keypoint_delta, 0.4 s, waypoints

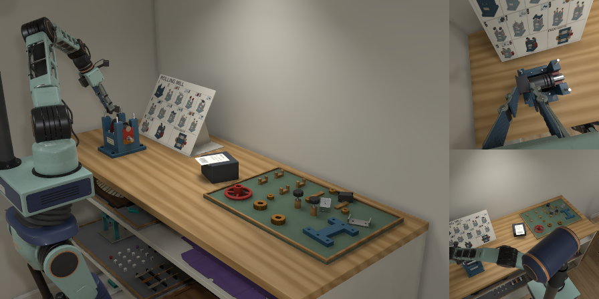R -507 631 2181, 33 91 27, 64 0 -77, 29. Base. Camera 830, 0 36 93, 100 1 0

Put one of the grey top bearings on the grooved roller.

R501503498506500495492501510 B500500500
